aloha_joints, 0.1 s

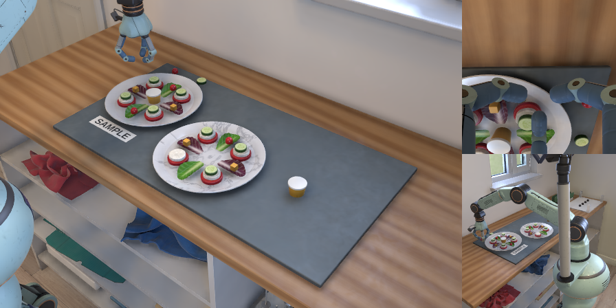R joints -15 54 59 -2 61 45, 628 166 75, 0 0 -100, 87 -50 0, 28, tips 0 -23 133, 19 11 133, -19 11 133. Torso joints 303. Base. Camera -258 -955 829, 59 51 -63, 64 -76 -2
[-0.254, 0.942, 1.026, -0.031, 1.072, 0.787, 0.20, 0.000, -0.023, 0.133, 0.019, 0.011, 0.133, -0.019, 0.011, 0.133, 0.303, 0.000, 0.000, 0.000]

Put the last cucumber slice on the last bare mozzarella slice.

[-0.202, 0.968, 0.968, -0.032, 1.085, 0.849, 0.27, 0.000, -0.027, 0.133, 0.023, 0.013, 0.133, -0.024, 0.014, 0.133, 0.303, 0.000, 0.000, 0.000]
